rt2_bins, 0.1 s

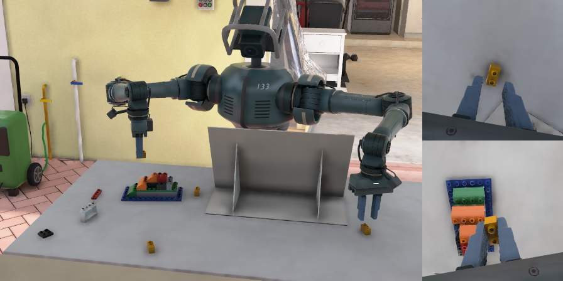R 474 -236 129, -1 -1 -100, -82 -58 1, 15. L 460 496 56, 0 0 -100, 59 -81 0, 29. Base. Camera 1852 644 737, -86 -39 -33, -41 91 1

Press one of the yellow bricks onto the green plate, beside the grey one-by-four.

0 129 146 128 128 126 122 255 128 127 128 128 128 128 189 128 128 128
